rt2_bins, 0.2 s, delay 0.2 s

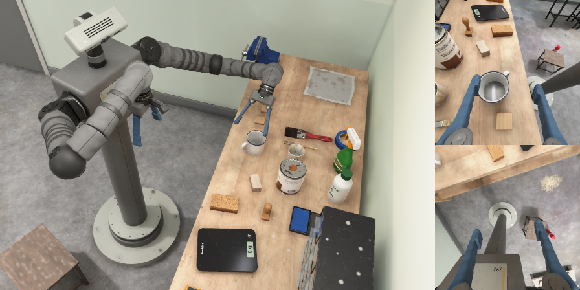R 327 -94 324, 0 0 -100, 16 -99 0, 124. L 549 306 115, 5 -71 -71, -100 -7 0, 124. Camera 1019 -750 1344, -33 55 -76, 84 55 3

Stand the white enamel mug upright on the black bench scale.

0 128 128 128 128 128 128 0 133 135 127 131 128 130 0
